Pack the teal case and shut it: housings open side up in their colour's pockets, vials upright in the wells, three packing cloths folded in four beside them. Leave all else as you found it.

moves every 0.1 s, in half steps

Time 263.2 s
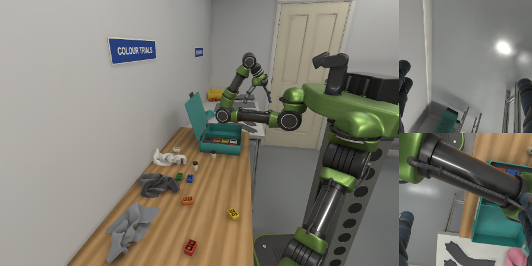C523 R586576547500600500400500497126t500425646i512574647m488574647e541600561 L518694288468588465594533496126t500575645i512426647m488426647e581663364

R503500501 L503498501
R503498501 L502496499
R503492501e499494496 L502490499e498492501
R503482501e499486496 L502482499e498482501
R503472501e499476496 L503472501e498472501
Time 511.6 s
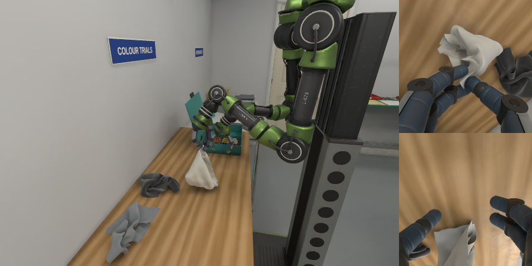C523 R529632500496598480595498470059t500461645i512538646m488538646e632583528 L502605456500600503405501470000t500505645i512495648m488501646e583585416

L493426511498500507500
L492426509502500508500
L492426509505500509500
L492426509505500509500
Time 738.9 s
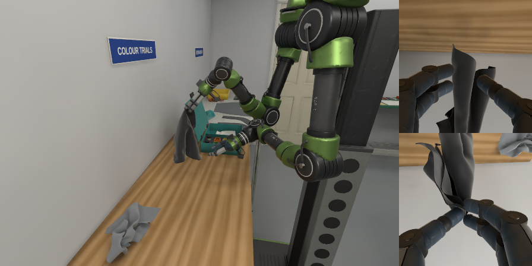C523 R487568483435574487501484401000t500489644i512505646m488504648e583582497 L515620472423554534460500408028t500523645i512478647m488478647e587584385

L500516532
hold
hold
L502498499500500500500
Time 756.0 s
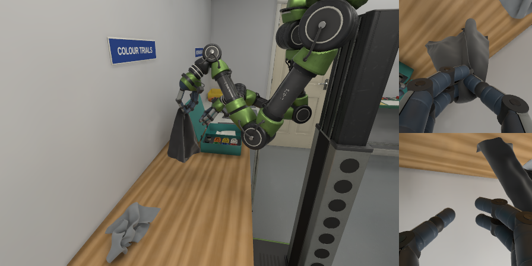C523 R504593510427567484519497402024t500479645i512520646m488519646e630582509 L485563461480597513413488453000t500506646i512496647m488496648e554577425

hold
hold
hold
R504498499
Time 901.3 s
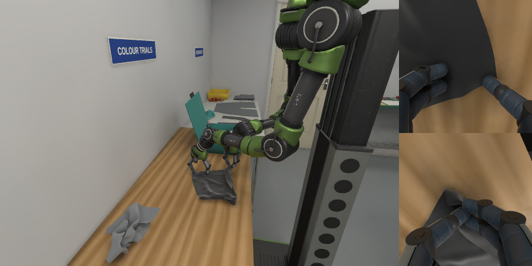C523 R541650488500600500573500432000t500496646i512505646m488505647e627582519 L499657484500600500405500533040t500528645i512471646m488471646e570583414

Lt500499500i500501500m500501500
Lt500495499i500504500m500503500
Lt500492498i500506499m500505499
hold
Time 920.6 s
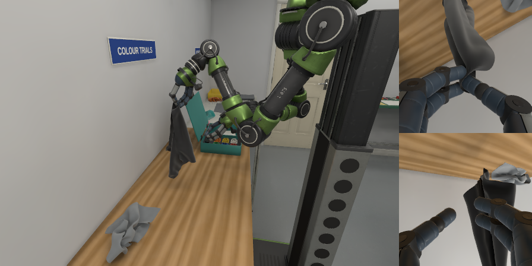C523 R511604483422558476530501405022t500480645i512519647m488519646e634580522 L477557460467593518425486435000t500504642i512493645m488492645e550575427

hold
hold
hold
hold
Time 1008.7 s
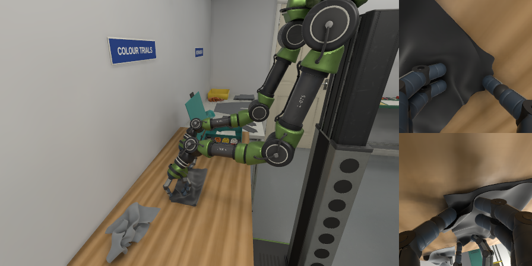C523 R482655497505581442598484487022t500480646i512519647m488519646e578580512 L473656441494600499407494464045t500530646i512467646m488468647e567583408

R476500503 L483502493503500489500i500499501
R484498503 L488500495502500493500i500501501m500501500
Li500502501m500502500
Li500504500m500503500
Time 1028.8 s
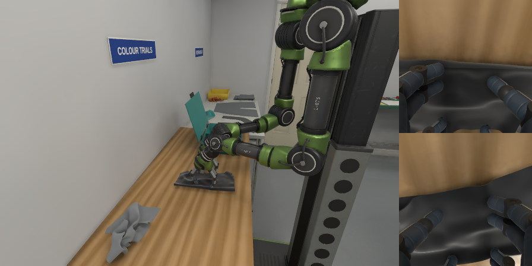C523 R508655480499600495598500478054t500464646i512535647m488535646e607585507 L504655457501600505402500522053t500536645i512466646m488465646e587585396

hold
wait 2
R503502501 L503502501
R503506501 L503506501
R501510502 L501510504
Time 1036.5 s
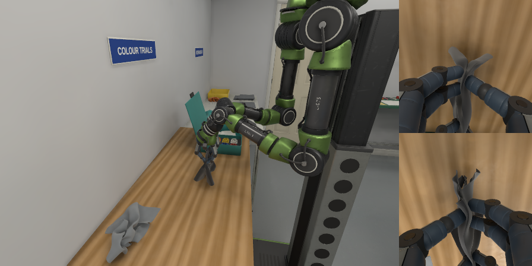C523 R512622480498600495597500478001t500493642i512511644m488510644e609585508 L507622457501600505402500522000t500508642i512489645m488491644e588585395

R525442494 L525442494
R527448493 L527448493
R532452494 L529452493
R536456493 L536456493
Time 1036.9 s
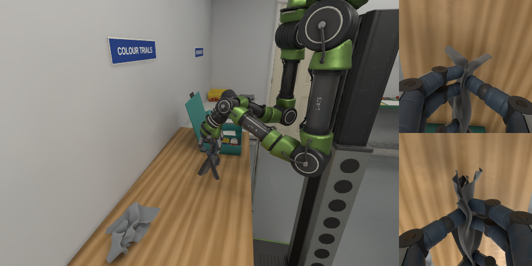C523 R516614479498600495597501478001t500493642i512511644m488510644e610585508 L511614456501600505402500522000t500508642i512489645m488491644e588585394

R541460491 L541460491
R547464489 L547464489
R553466489 L553466487
R559468487 L557468488
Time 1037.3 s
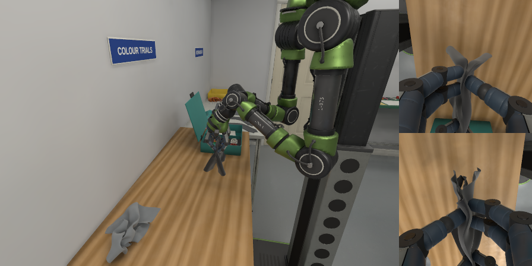C523 R524607477498600495597501478001t500493642i512511644m488510644e614585510 L519607454501600505402500522000t500508642i512489645m488491644e591585391

R561472487 L559472487500500500500
R555480489 L553480487
R543486490 L543486490
R528492495 L527492493
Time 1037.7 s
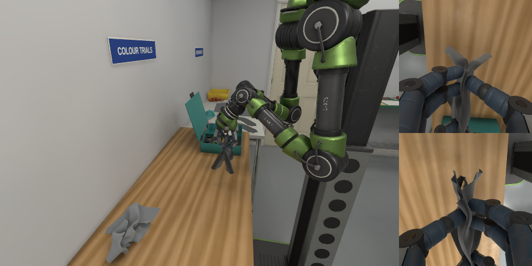C523 R533603475498600495597501478001t500493642i512511644m488510644e618584513 L528603452501600505402500522000t500508642i512489645m488491644e594584386

hold
hold
R502500499m500489496
hold
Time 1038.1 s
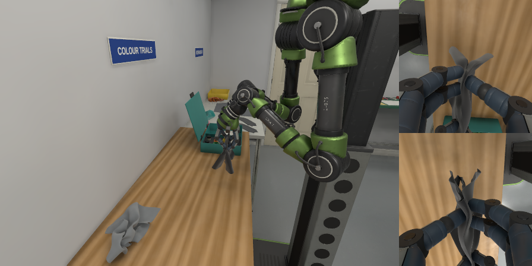C523 R534603475499600495597500478001t500493642i512511644m488510644e619584514 L529603452501600505402500522000t500508642i512489645m488491644e595584385

hold
Rt500513494i500488496
hold
hold
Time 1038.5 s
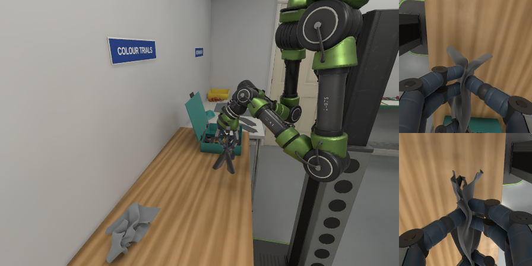C523 R534603475499600495597500478001t500493642i512511645m488509645e619584514 L529603452501600505402500522000t500508642i512489645m488491644e595584385

Rt500514493i500488495
Rm500489495
hold
hold
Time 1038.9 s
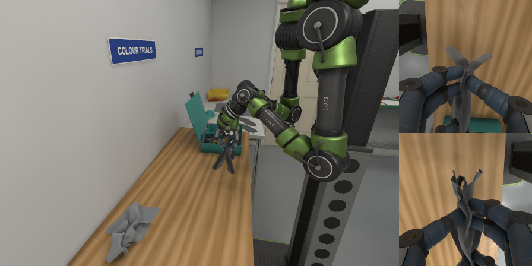C523 R534603475499600495597500478000t500493642i512511645m488510645e619584514 L529603452501600505402500522000t500508642i512489645m488491644e595584385

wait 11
B499498500
B497491500
B494480500
B490468499
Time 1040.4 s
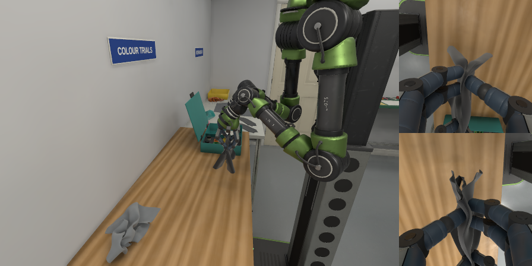C523 R535603476499600495597500478000t500493642i512511645m488510645e621584517 L529603453501600505402500522000t500508642i512489645m488491644e597584388

B486457499
B484448499
B482442499
B480438498
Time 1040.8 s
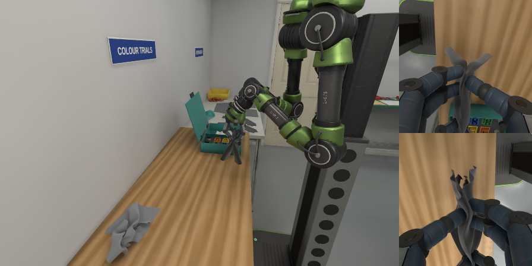C523 R545603495499600495597500477000t500493642i512511645m488510645e632584536 L540603472501600505402500522000t500508642i512489645m488491644e607584407

B479436498
B480436498
B481438499
B482443499
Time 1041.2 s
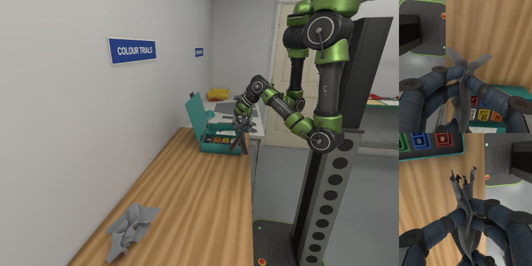C523 R561603522498600495597500477000t500493642i512511645m488510645e646584560 L556603499501600505403500523000t500508642i512489645m488491644e621584431

B484449499
Lm500512495 B486458499
B489468499
B493479499
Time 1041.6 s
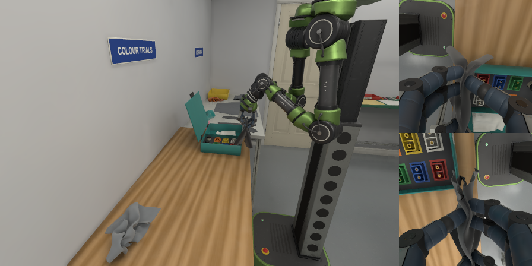C523 R571603540498600494597500477000t500493642i512511645m488510645e656584577 L566603517501600505403500523000t500508642i512489645m488491645e631583448

B497490500
B500493500
B500486500
B500473501
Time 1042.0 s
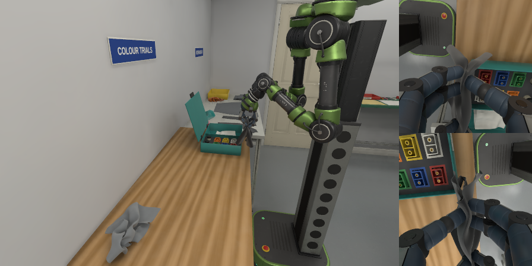C523 R572603542499600495597500477000t500493642i512511645m488510645e658584581 L567603519501600506403500523000t500508642i512489645m488491645e633583452

B499462501
B499452501
B499444500
B499439501
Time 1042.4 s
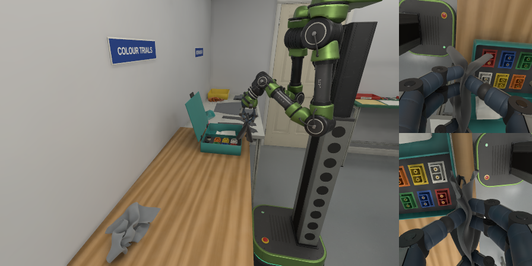C523 R577603562499600495597500477000t500493642i512511645m488510645e663584600 L572603539501600505403500523000t500508642i512489645m488491645e637584471

B499437501
B499438502
B499441501
B499445501
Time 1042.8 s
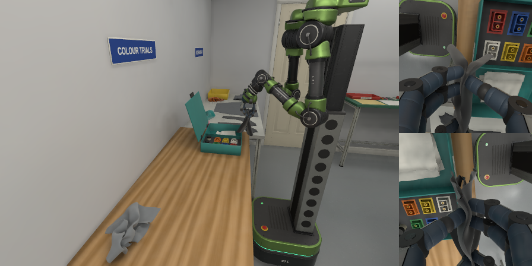C523 R583603587499600495597500477000t500493642i512511645m488510645e668584625 L578603564501600505403500522000t500508642i512489645m488491645e644584496

B499452501
B499461501
B499471500
B500483500
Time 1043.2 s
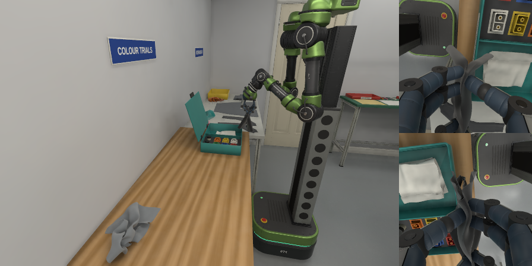C523 R587603603498600494597500477000t500493642i512511645m488510645e672584642 L582603580501600505403500522000t500508642i512489645m488491645e648583513

hold
hold
hold
hold
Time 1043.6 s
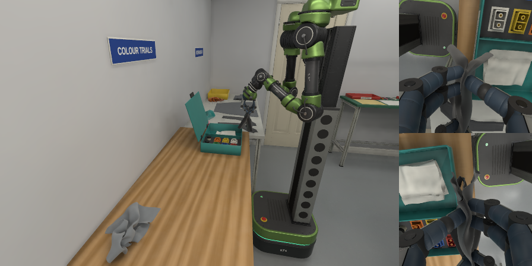C523 R587603604499600495597500477000t500493642i512511645m488510645e672584643 L582603581501600505402500522000t500508642i512489645m488491645e648583514

hold
hold
hold
hold
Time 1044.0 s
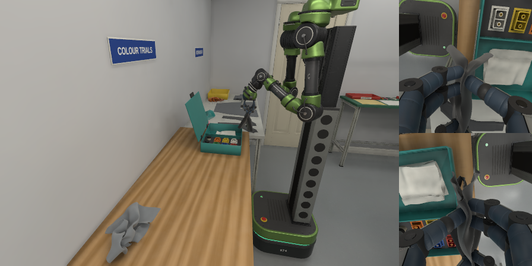C523 R588603605499600495597500477000t500493642i512511645m488510645e673584643 L582603582501600505403500522000t500508642i512489645m488491645e648584514

hold
hold
hold
hold
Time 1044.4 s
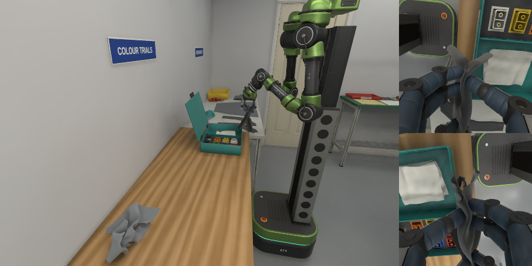C523 R587603604499600495597500477000t500493642i512511645m488510645e673584643 L582603582501600505402500522000t500508642i512489645m488491645e648584514

hold
hold
hold
hold
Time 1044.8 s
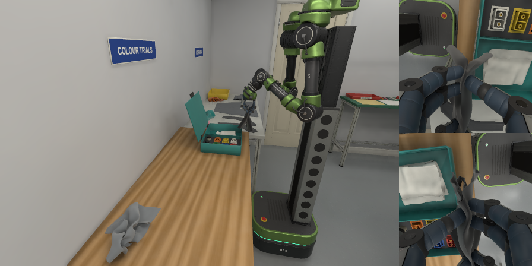C523 R588603605499600495597500477000t500493642i512511645m488510645e673584643 L582603582501600505402500522000t500508642i512489645m488491645e648584514

hold
hold
hold
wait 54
R514504504 L514504504
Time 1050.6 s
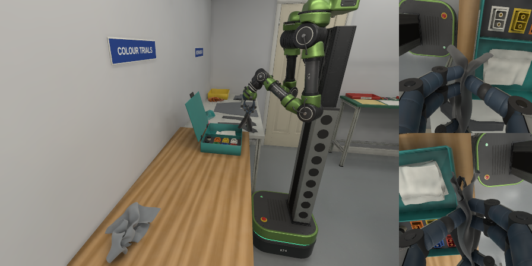C523 R587603605499600495597500477000t500493642i512511645m488510645e673584643 L582603582501600505402500522000t500508642i512489645m488491645e648584514

R528508508 L528508508
R542518512 L543516511
R549524514 L549524514
R545532515 L544532513
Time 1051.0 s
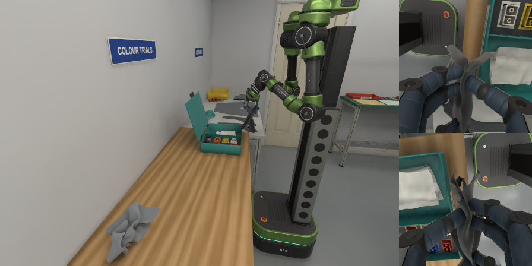C523 R593606606499600495597500477000t500493642i512511645m488510645e679583647 L588606583501600505402500522000t500508642i512489645m488491645e648583510

R533536512500498500500 L533536512
R514544510 L515544508
R498550507 L500550506
R485550505 L487550504
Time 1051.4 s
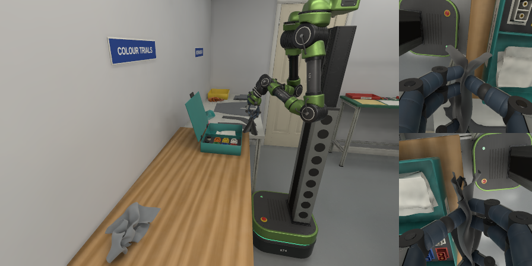C523 R596614608499600495598500478000t500493642i512511645m488510645e685581651 L591614585501600505402500522000t500508642i512489645m488491645e649582507

R478546505 L478544505
R470534505 L470534505
R463522508 L463522508
R453512511 L452512509
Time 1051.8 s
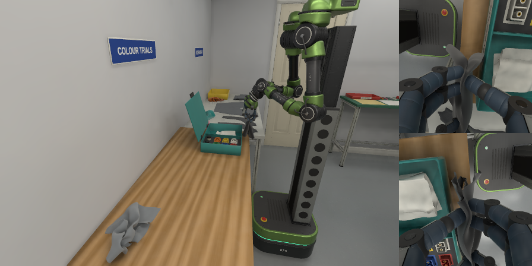C523 R591620609499600495598500478000t500493642i512511645m488510645e684582648 L586620587501600505402500522000t500508642i512489645m488491645e649583509

R445508513 L445508511
R441506513 L441508513
R441508513 L439508513
R443510512500500500500 L443510512500500500500
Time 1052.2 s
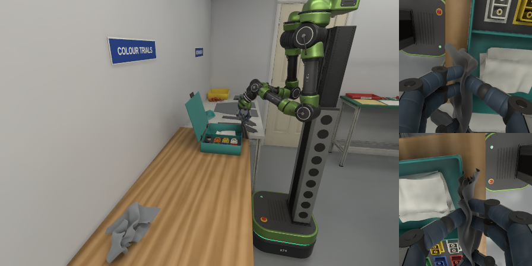C523 R581621612499600495598500478000t500493642i512511645m488510645e678583643 L576621589502600505403500522000t500508642i512489645m488491645e646584516

R445512513 L445512511
R449516512499500498500 L449516510499500498500
R449518512 L451520509499500498500
R451522509499500496500 L451522511499500496500
